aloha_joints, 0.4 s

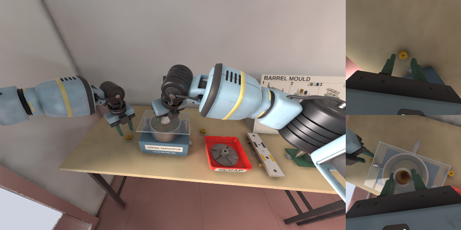R joints 124 11 -83 88 -108 78 -133, 590 52 160, 40 24 -89, 51 -86 0, 41. L joints 133 36 -112 80 -78 76 87, 605 248 55, 0 0 -100, 72 -70 0, 41. Torso joints 336. Base. Head 2 39. Camera 223 4 468, 78 3 -63, 4 -100 0
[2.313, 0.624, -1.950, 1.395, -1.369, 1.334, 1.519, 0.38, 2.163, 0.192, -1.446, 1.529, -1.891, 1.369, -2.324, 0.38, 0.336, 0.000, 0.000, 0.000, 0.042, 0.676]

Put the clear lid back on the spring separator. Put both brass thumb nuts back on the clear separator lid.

[2.313, 0.624, -1.950, 1.395, -1.369, 1.334, 1.518, 0.38, 2.160, 0.193, -1.447, 1.532, -1.894, 1.367, -2.323, 0.29, 0.336, 0.000, 0.000, 0.000, 0.042, 0.676]
